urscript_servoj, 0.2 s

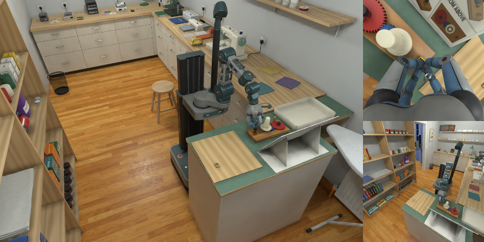R joints -41 32 -9 131 -2 41 101, 514 170 992, 28 7 -96, -1 -100 -8, 9, tips 0 -13 157, 19 0 157, 0 15 157, -17 0 158. Torso joints 588. Base. Camera 1497 -742 2070, -72 28 -63, 39 92 -3
servoj([-0.7123, 0.5630, -0.1513, 2.2824, -0.0411, 0.7130, 1.7699])
rq_move(241)
set_thumb([0.000, -0.013, 0.157])
set_index([0.019, 0.000, 0.157])
set_middle([0.000, 0.015, 0.157])
set_ring([-0.017, 0.000, 0.158])
set_torso([0.588])
set_base([0.000, 0.000, 0.0000])

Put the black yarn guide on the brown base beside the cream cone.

servoj([-0.7099, 0.5618, -0.1330, 2.3021, -0.0573, 0.6788, 1.7729])
rq_move(255)
set_thumb([-0.001, -0.004, 0.153])
set_index([0.005, 0.000, 0.151])
set_middle([-0.002, 0.000, 0.149])
set_ring([-0.001, 0.000, 0.150])
set_base([0.000, 0.000, 0.0001])
